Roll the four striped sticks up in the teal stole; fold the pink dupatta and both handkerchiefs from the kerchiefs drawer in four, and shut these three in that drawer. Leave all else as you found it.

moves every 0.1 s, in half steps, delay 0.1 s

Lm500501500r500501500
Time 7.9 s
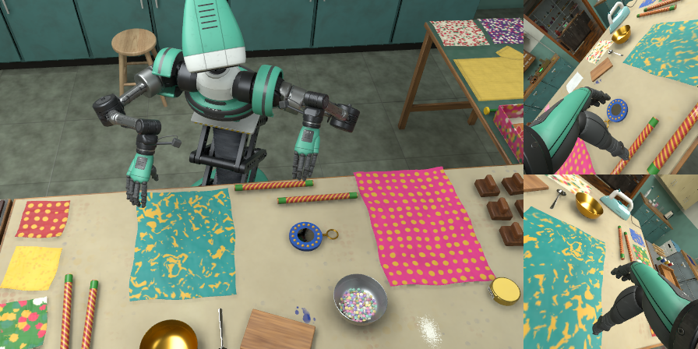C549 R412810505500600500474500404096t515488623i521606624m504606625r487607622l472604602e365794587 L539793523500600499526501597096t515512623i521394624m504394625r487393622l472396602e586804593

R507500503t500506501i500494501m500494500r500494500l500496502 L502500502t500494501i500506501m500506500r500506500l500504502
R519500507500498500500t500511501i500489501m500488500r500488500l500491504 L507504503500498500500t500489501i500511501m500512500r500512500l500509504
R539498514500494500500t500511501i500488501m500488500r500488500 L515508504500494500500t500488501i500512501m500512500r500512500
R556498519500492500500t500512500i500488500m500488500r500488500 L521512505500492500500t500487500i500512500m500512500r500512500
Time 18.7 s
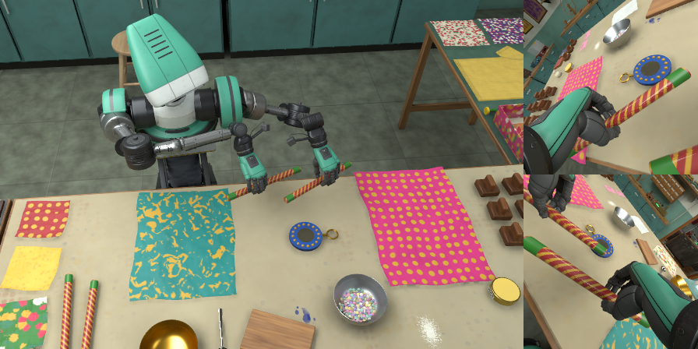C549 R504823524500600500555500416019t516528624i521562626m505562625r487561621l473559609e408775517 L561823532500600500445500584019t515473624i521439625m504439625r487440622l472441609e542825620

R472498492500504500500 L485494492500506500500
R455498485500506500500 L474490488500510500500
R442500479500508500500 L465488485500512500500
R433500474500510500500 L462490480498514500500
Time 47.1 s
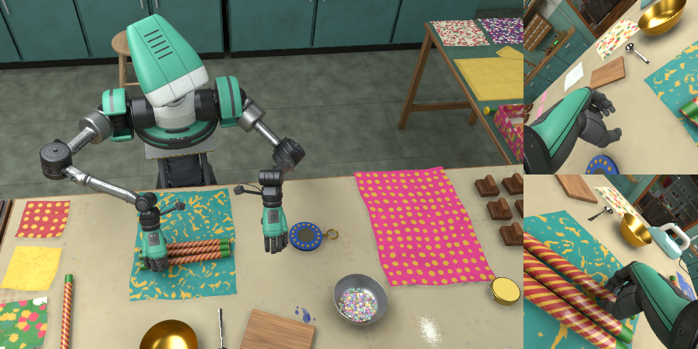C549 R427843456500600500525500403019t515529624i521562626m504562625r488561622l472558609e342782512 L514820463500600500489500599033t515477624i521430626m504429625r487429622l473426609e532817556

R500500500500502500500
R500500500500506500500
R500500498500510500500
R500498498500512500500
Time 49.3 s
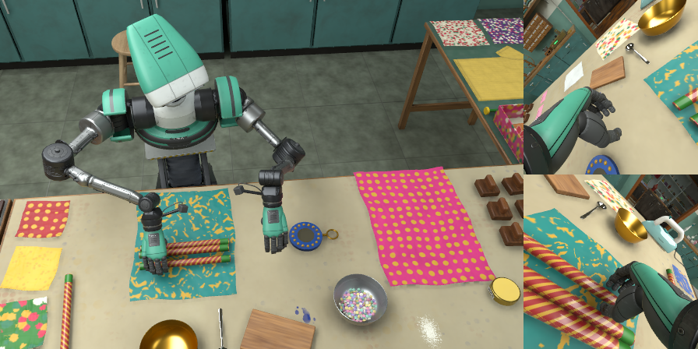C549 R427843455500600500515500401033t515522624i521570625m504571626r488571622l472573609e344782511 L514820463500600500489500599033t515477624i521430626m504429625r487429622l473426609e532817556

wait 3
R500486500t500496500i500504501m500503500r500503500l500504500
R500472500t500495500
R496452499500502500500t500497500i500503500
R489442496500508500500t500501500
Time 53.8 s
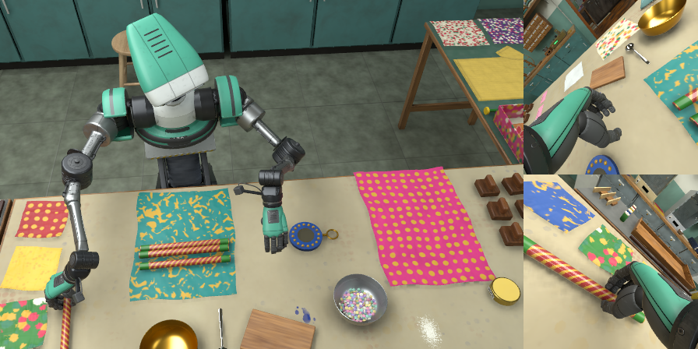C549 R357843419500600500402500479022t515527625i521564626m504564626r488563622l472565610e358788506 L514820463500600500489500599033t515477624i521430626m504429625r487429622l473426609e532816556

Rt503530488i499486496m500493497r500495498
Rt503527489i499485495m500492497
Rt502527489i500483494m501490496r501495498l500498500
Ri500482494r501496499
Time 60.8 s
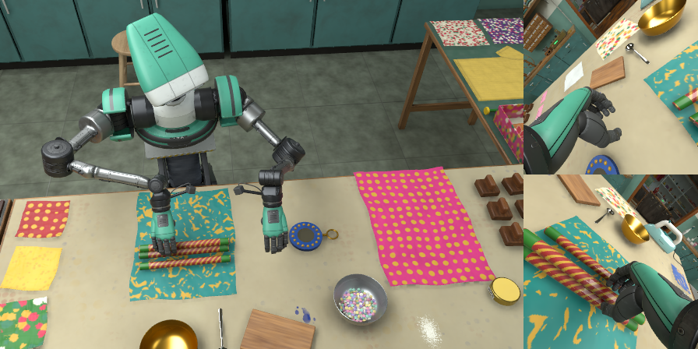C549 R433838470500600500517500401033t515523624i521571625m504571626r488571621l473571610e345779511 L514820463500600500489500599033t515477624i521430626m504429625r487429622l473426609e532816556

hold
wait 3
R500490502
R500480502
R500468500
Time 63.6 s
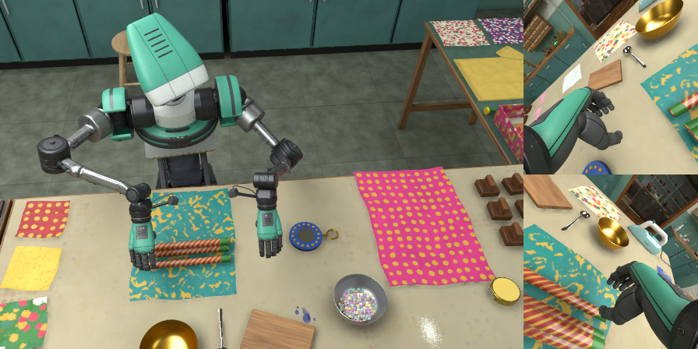C549 R421825449500600500511500401044t515517624i522576625m504577626r488577621l473579610e342777513 L508821459500600499489501599044t515483624i521423626m504424625r487423622l473421609e530816554

R493508469 L446512468
R493512471498500500500 L444516466498500500500
R493514471 L446518466
R493516471 L446520468498500500500
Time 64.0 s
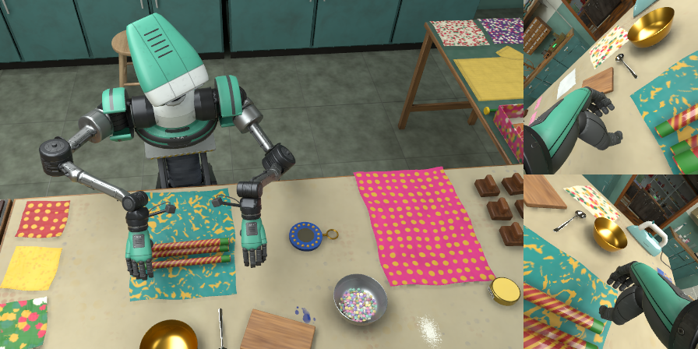C549 R420828442500600498511498401045t515517624i522576625m504577626r488578621l473579610e343778512 L496825452500600498489502599045t515483624i521423626m504424625r487423622l473421609e523817548

R494518473498500498500 L446518468
R494522477 L446520468
R495524479 L446520468e468494475
R494526485e504504497 L448522468
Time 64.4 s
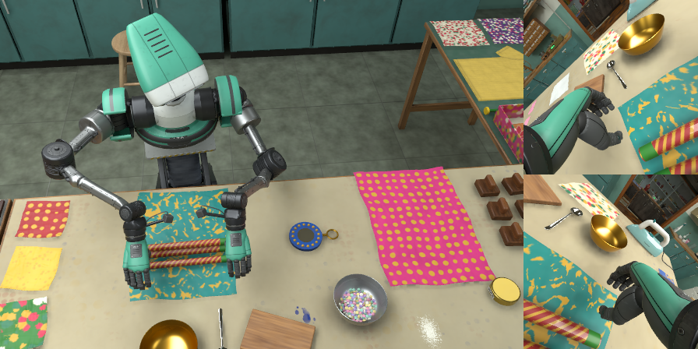C549 R419832436500600498511498401045t515517624i522576625m504577626r488578621l473579610e345781511 L485829445500600498489502599045t515483624i521423626m504424625r487423622l473421609e514817542

R494530489e504506497 L453526469
R497528494 L466536479
R500530498 L482546489
R500522500 L493544497
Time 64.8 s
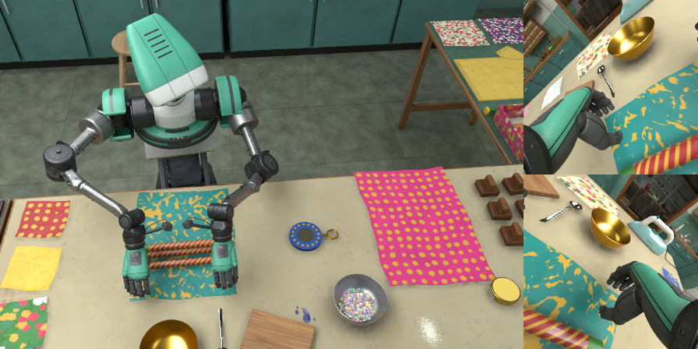C549 R418839434501600498511498401045t515517624i522576625m504577626r488578621l473579610e345783510 L476836440500600498489502599045t515483624i521423626m504424625r487423622l473421609e507816538

R500516500 L498530500
R500508502 L500514502
hold
hold
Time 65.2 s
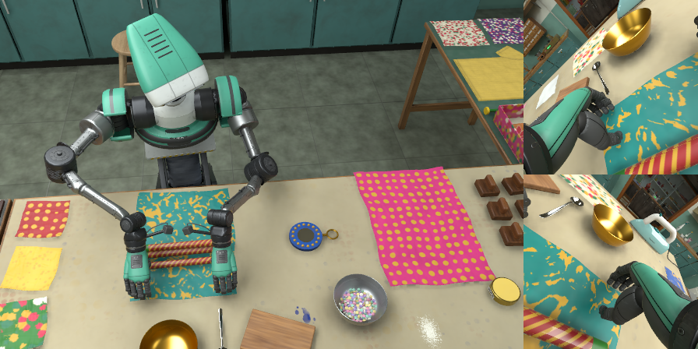C549 R418842434501600497511497401045t515517624i522576625m504577626r488578621l473579610e346784510 L475842439500600498489502599045t515483624i521423626m504424625r487423622l473421609e507819539

L500500500
hold
R500500500 L500500500
R500502500 L500502500
R498504502 L500504498
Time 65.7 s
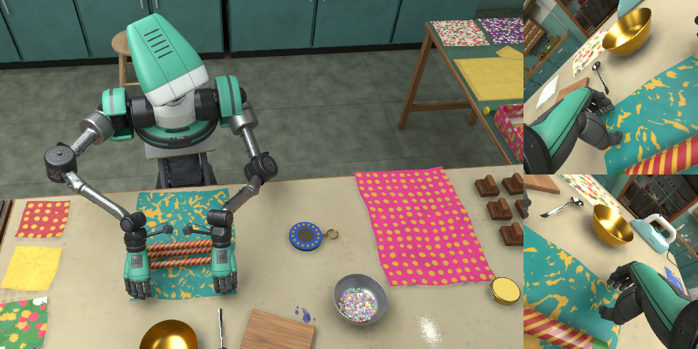C549 R418842434501600497511497401045t515517624i522576625m504577626r488578621l473579610e346784510 L475842439500600498489502599045t515483624i521423626m504424625r487423622l473421609e507819539

R499506504 L500506498
R499508504 L500506498
R500508502 L500508498
R500506502 L500506498
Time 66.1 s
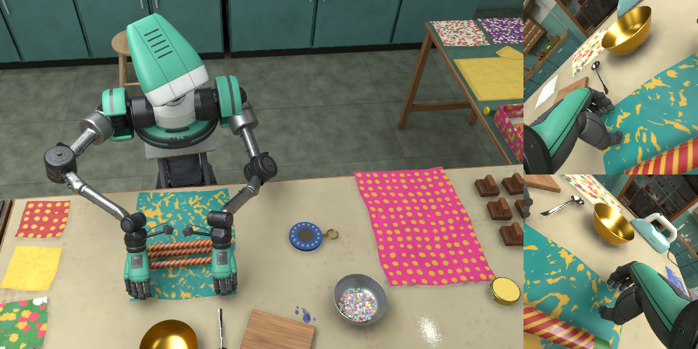C549 R418843435500600497511497401045t515517624i522576625m504577626r488578621l473579610e345785510 L475843439500600498489502599045t515483624i521423626m504424625r487423622l473421609e506820539

L500504498
hold
R500500500
L502502500
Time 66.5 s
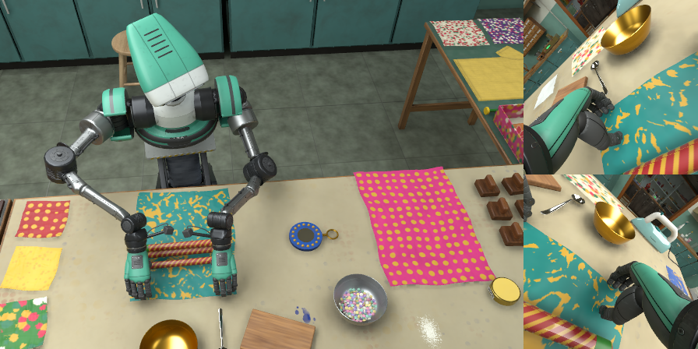C549 R418844435500600497511497401045t515517624i522576625m504577626r488578621l473579610e345785510 L475844438500600498489502599045t515484624i521423626m504424625r487423622l473421609e506820539

hold
Lt500499500
R500500500
hold
R500502500 L500504500
R500504500
R500504500
hold
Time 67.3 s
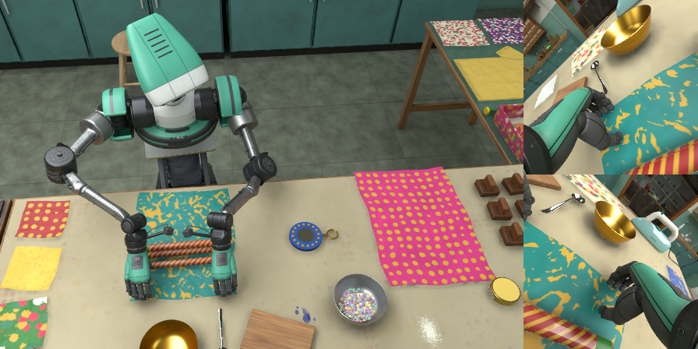C549 R418845435500600497511497401045t515517624i522576625m504577626r488578621l473579610e345785510 L475844438500600498489502599045t515484624i521423626m504424625r487423622l473421609e506820539

L502506500t500498500
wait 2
R500502500
hold
R500502500
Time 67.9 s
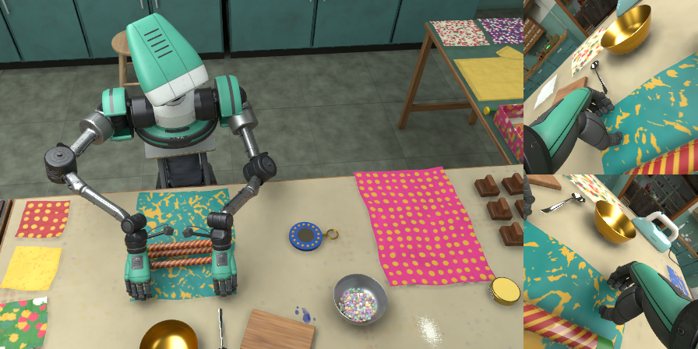C549 R418845435501600497511497401045t515517624i522576625m504577626r488578621l473579610e345786510 L475844438500600498489502599045t515484624i521423626m504424625r487423622l473421609e506820539

R500504500
hold
hold
R500504498t500499501 Lt500498501
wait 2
Lt500498500
R500506500t500503500i499497500m500497500r500498500l500499500 Lt500494499i500503500m500502500r500503500l500502500
R500506502t500506500i499495500m500494500r500495500l500497500 L500506502t500493499i500506500m500505500r500505500l500505500
R501506504i500495500 L501506504r500505500
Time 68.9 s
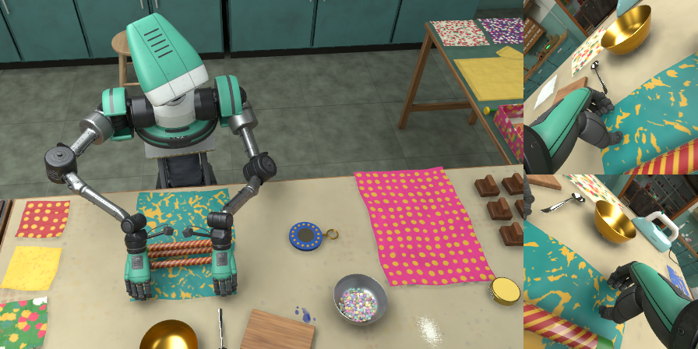C549 R418845435501600497511497401044t515517625i521576625m504576626r488577621l473579610e345786510 L475844438500600498489502599044t515483625i521424626m504424625r487424622l473421609e506820539

R499506504t501505500i500495500m500494500r500495500l500497500 L501506504t500495500i500506500m500505500r500505500l500505500
R499506504t501506500i500495500m500494500r500495500l500497500 L501506504t500495500i500506500m500505500r500505500l500505500
R499506504t501506500i500495500m500494500r500495500l500497500 L501506504i500506500m500505500r500505500l500505500
R499506504t501506500i500495500m500494500r500495500l500496500 L501506506t500495500i500506500m500505500r500505500l500505500
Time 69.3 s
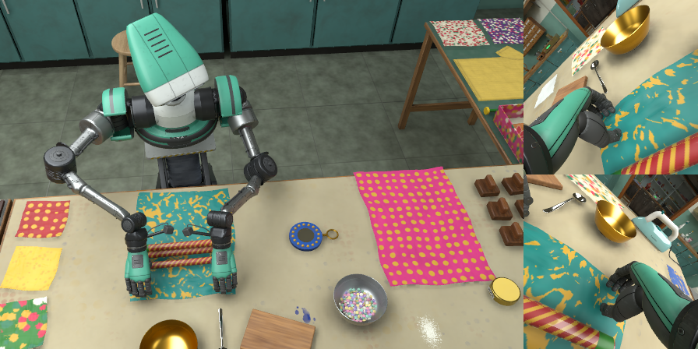C549 R418845436501600497511497401031t514522625i521569625m504568626r488571621l472575610e345786510 L475844440500600498489502599031t515477625i521432626m504431625r487431622l473428609e506820539

R499506504t501506500i500495500m500494500r500495500l500496500 L501506506t501495500i500506500m500505500r500505500l500505500
R499506504t500506499i500495500m500494499r500495500l500496500 L501506504t501495500i500506500m500505500r500505500l500505500
R499506504t500507499i500495500m500494499r500495500l500495500 L501506504t500495500i500507500m500505500r500505500l500505500
R499506504i500495500m500495500r500495500l500495500 L501506506t500495500i500507500m500505500r500505500l500505500
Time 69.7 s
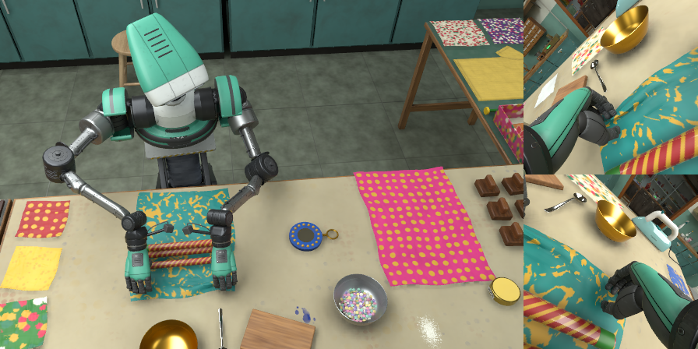C549 R417845438501600497511497401019t515528625i521563625m504560625r488564621l472570610e344785511 L475844441500600497489502599019t515472625i521439626m504437625r487437622l472434609e507821540

R499506504i500495500m500496500r500495500l500494500 L501506506t501494500i500507499m500505500r500505500l500505500
R499506504t501505500i500495500m500495500r500495500l500494500 L501506506t500494500i500507499m500505500r500505500l500505500
R499506504i500495500m500495500r500495500l500494500 L501506504t500494500i500506499m500505500r500505500l500505500
R499504504t500504500i500494500m500495500r500495500l500494500 L501506504t500494499i500505499m500505500r500505500l500505500
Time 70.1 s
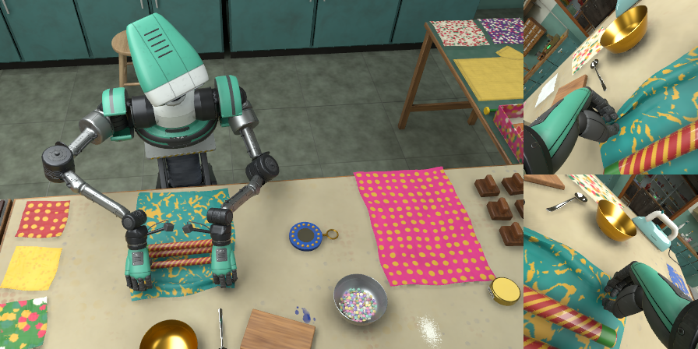C549 R417845439501600497511497401008t515533624i521556626m504554625r488558622l472563610e343785511 L475844442500600497489503599006t515467625i521448625m504443625r487443622l472441609e508822541

R499506504t500505500i500494500m500495500r500495500l500494500 L501506504t500493499i500504499m500505500r500505500l500505500
R499504504t500504500i500494499m500496500r500495500l501494499 L501506504t500493499m500505500r500506500l500506500
Rt500505500i500495498r500495500l501493499 L501506504t500494500m500505500r500505500l500506500
Rt500505500r500495500l500494500 Lt501492498i499505499m500502499
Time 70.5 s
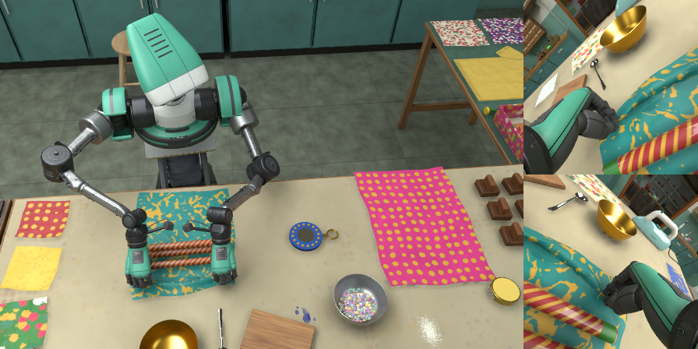C549 R417845440501600497511497401000t515538624i521550625m504548626r488551622l472555609e342785511 L475844443500600497489503599000t515462625i521449626m504449626r487450622l472447609e509822541

Rt500506500r500497500 Lt502480492i498513495m501506497
Rt500507500 Lt504469485i498519491m501509495
Rt500508499 Lt504467484i498520491m501510495
Rt501510496m501497498
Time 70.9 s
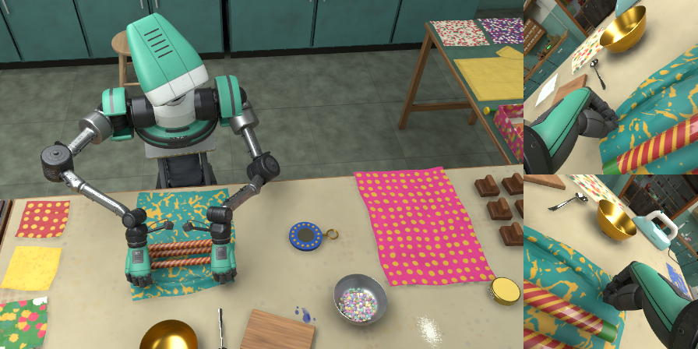C549 R417845440501600497511497401000t515540626i521550625m504548626r488547622l472549609e342785512 L475844443500600497489503599000t514461625i520449626m504451626r487453622l472452609e509823542

Rt502523491i498489496m501494497
Rt504533485i498483493m501491495
Rt504534484i498481491m501491495 Lt504467484
hold
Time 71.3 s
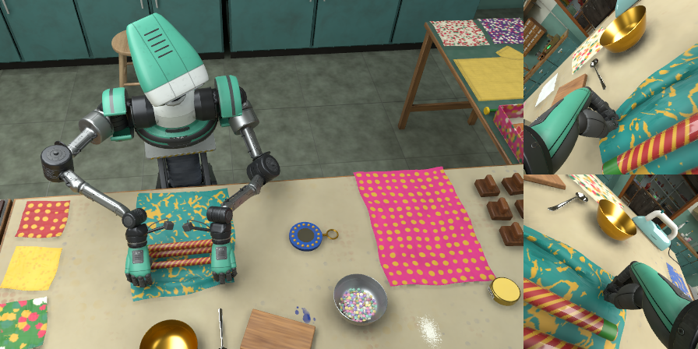C549 R417845440501600497511497401000t514544625i520551626m504547625r488547622l472549609e342785512 L475844444500600497489503599000t515461625i522450626m505451626r487453622l472452609e509823542

hold
R500504500m500491495
hold
R500502500t503522489i498486494m499495497r499504501l499504501
R500496500t501498498i500504499m499512500r499518502l498514502
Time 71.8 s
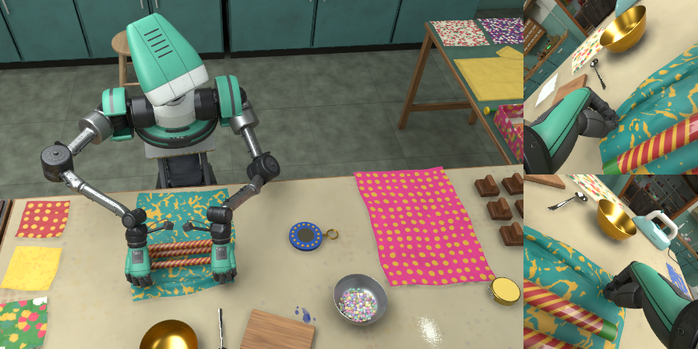C549 R417845440501600497511497401000t515546624i522552626m505547625r488547622l472549609e342785512 L475844444500600497489503599000t515461625i522450626m505451626r487453622l472452609e509823542

R502492498t501479501i500521500m499527501r499527500l500526500
R502490498t501472501i500521500m500527501r500527500l501521499
R502490498t500475501i499517500m500517500r501514498l500514498
R501490496i499509499m500507499r501505499l501508499
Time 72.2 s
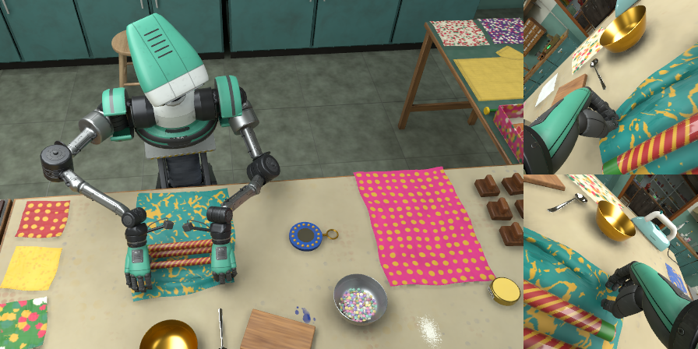C549 R417844440501600497511497401032t516525625i522571626m504573626r487576623l471574610e342785512 L475844443500600497489503599000t515461625i522450626m505451626r487453622l472452609e509823542

R501494494
R501498492502500502500
R500500490504500501500t500499500
R500502490504500501500
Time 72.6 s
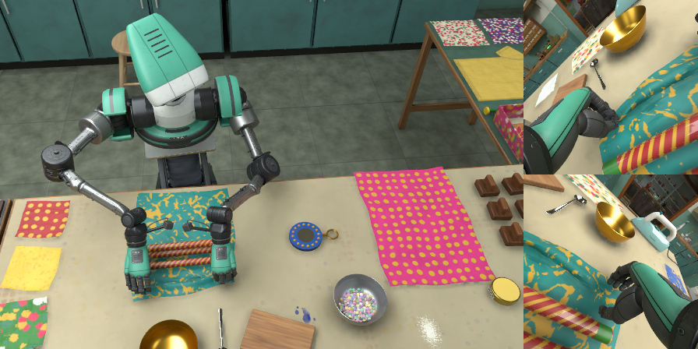C549 R417842439500600498511498401045t515517625i521577625m504577625r487578622l472580609e343784511 L475844443500600497489503599000t515461625i522450626m505451626r487453622l472452609e509823542

R502502489504500501500
R502500489504500501500
R501500492504500499500
R501500492504500499500
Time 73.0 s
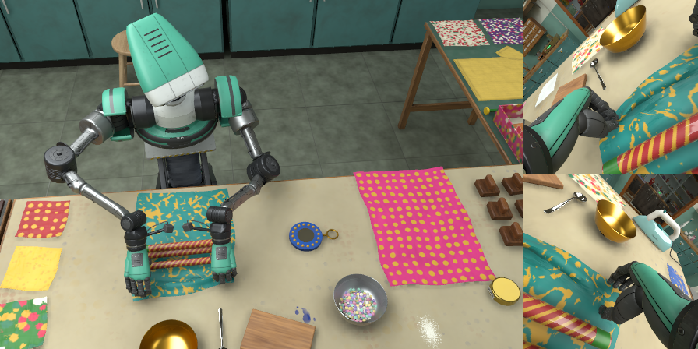C549 R417843437499600502511502401046t515517625i521578625m504577625r488578622l472580609e345784510 L475844443500600497489503599000t515461625i522450626m505451626r487453622l472452609e509823542

R501500494
hold
R500500498
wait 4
R500502498
hold
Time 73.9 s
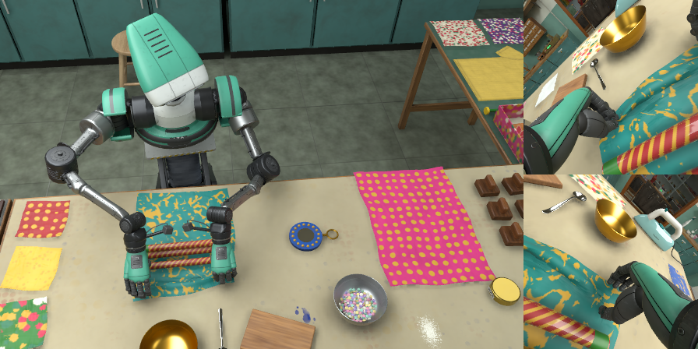C549 R417843436500600503511503401046t515517625i521578625m504577625r488578622l472580609e346785510 L475844443500600497489503599000t515461625i522450626m505451626r487453622l472452609e509823542

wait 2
R502502500
R502504500
R500508498
R500510498
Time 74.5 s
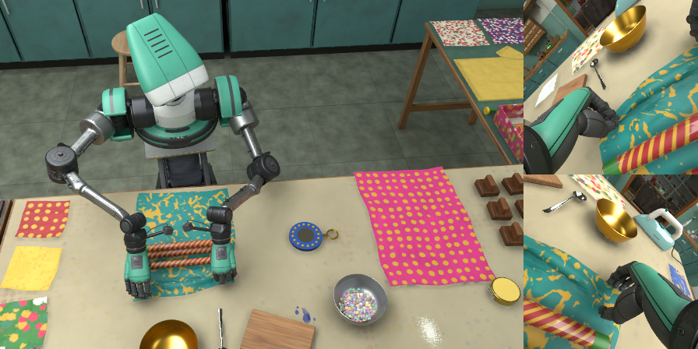C549 R418843436500600503511503401046t515517625i521578625m504577625r488578622l472580609e346785510 L475844443500600497489503599000t515461625i522450626m505451626r487453622l472452609e509823542

R500512500
R500510500 Li497519491
R500508500
R500508500
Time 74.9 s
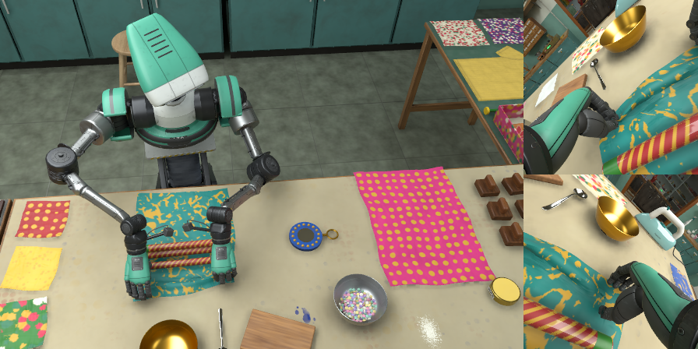C549 R417845436500600503512503401046t515517625i521577625m504577625r488578622l472580609e346786510 L475844443500600497489503599000t515461625i522450626m505451626r487453622l472452609e509823542

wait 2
Rm500501501
Rt500502500i500499501m500499501r500498500l500499500
Rt500505500i500496500m500496500r500495500l500496500
R499508504t500505500i500495500m500495500r500495500l500496500
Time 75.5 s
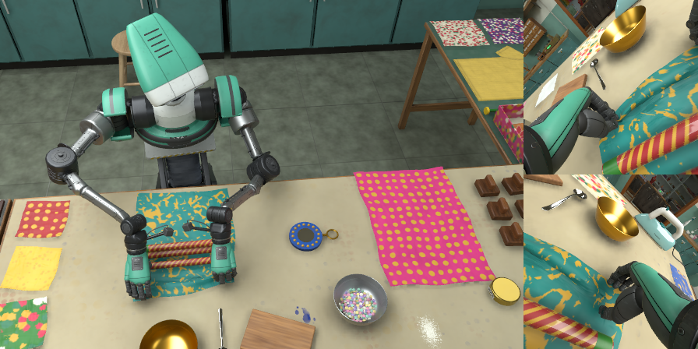C549 R417845436500600502511502401044t515518625i521577626m504576625r488577622l472579609e346786510 L475844444500600497489503599000t514461625i521450626m505451626r487453622l472452609e509823542

R499508506t500505500i500494500m500495500r500495500l500496500
R499508506t500505500m500495500r500495500l500495500
R499508506t500504500i500495500m500495500r500495500l500495500
R499508506t500505500i500494500m500495500r500495500l500495500
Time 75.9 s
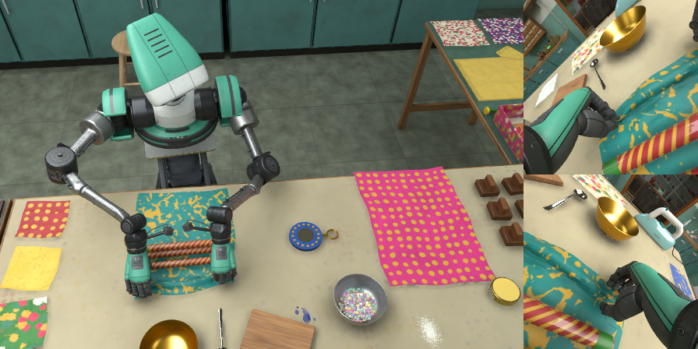C549 R417845436500600502511502401032t515524625i521572626m504570625r488570622l472573609e346786510 L475844444500600497489503599000t514460625i521450626m505451626r487453622l472452609e509823542

R497508507t500505500m500495500r500495500l501495500
R497508507t500505500i500495500m500495500r500495500l501495500
R497508507t500505500i500494500m500495500r500495500l500495500
R499508508t499505500m500495500r500495500l500495500
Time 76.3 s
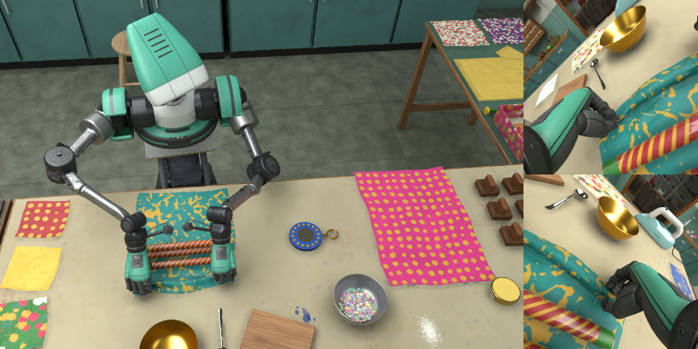C549 R417845438500600502511502401020t516530625i521566626m504563625r488563622l473567609e345786510 L475844444500600497489503599000t514460625i521450626m505451626r487453622l472452609e509823542

R499508508t499505500i500494500m500495500r500494500l500495500
R499508506t500505500i500494500m500495500r500494500l500494500
R497510507t500505500i500494500m500495500r500494500l500494500
R497510507t500506500i500494500m500495500r500494500l500494500
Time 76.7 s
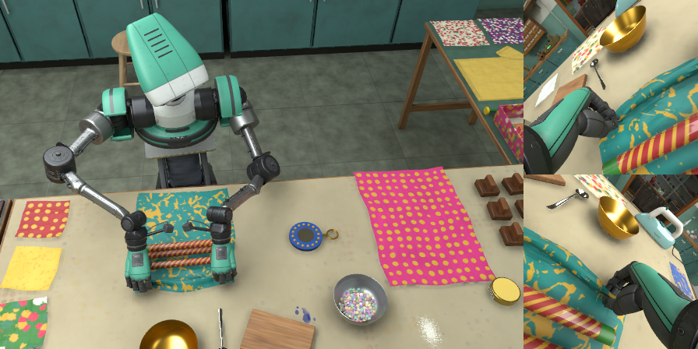C549 R417845439500600502511502401007t515536625i521559626m504557625r488556622l472560609e344786511 L475844444500600497489503599000t514460625i521450626m505451626r487453622l472452609e509823542

R499510506t500506500i500495500m500495500r500494500l500494500
R499510506t500506500i500494500m500495500r500494500l500494500
Rt500507500i500494500m500495500l500494500
R499510504t500508499i500498499m500494499
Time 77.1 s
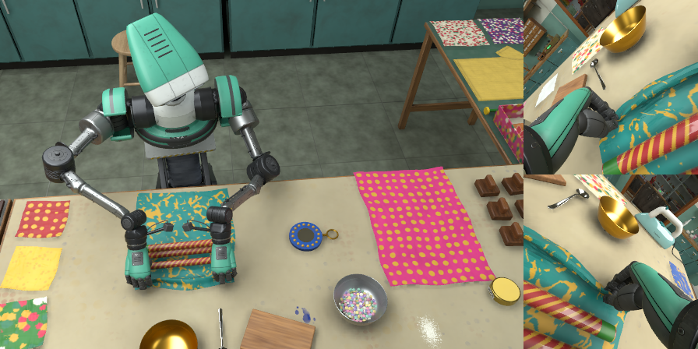C549 R417845440500600502511502401000t515539626i521554627m504552626r487549622l472552610e343785511 L475844444500600497489503599000t514460625i521450626m505451626r487453622l472452609e509823542

Rt501514495i500491497m500496498
Rt503527489i499483494m501492496
Rt504538482i498478490m501489494
hold
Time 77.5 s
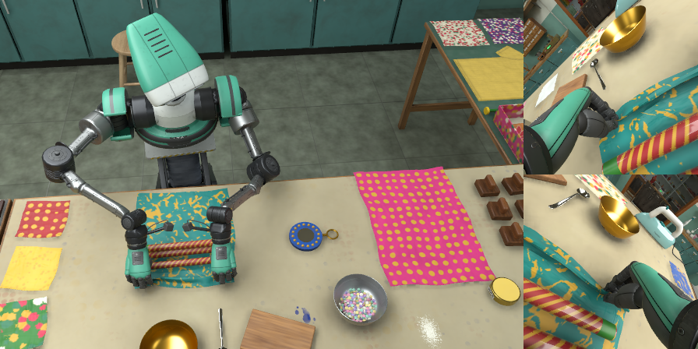C549 R417845440500600502512502401000t515541626i523552626m504551626r487547622l472549610e343785511 L475844444500600497489503599000t515460625i521450626m505451626r487453622l472452609e509823542

Rm502488495
Rt505536483i497478490
hold
Rm498488494
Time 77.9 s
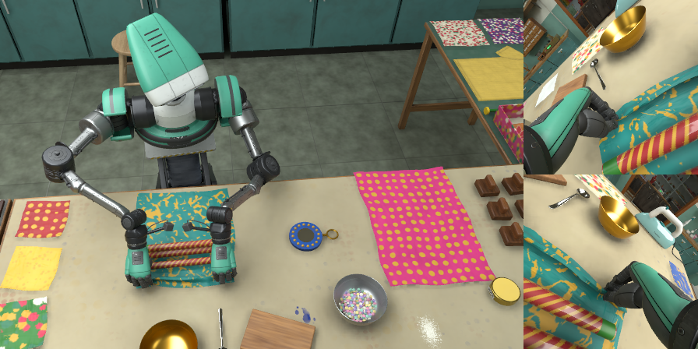C549 R417845440500600502511502401000t516542626i522553626m508551627r487547622l472549610e343785511 L475844444500600497489503599000t515460625i521450626m505451626r487453622l472452609e509823542

hold
hold
hold
hold
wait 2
